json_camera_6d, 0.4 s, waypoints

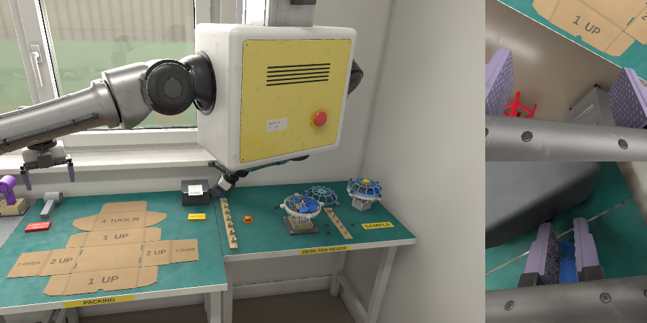R -127 138 1507, -63 63 46, 17 -47 87, 18. L -536 51 916, -3 91 41, 87 -18 46, 94. Base. Camera 1540, 3 -91 -41
{"right": {"position": [-0.127, 0.138, 1.507], "rotation": [-0.756, -0.626, -0.190, 0.167, -0.466, 0.869], "gripper": 0.018}, "left": {"position": [-0.536, 0.051, 0.916], "rotation": [-0.494, -0.372, 0.786, 0.869, -0.181, 0.461], "gripper": 0.094}, "base": [0.000, 0.000, 0.000]}

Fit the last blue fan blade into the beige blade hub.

{"right": {"position": [-0.126, 0.138, 1.506], "rotation": [-0.757, -0.625, -0.190, 0.167, -0.466, 0.869], "gripper": 0.015}, "left": {"position": [-0.536, 0.051, 0.916], "rotation": [-0.494, -0.372, 0.786, 0.869, -0.181, 0.461], "gripper": 0.094}, "base": [0.000, 0.000, 0.000]}
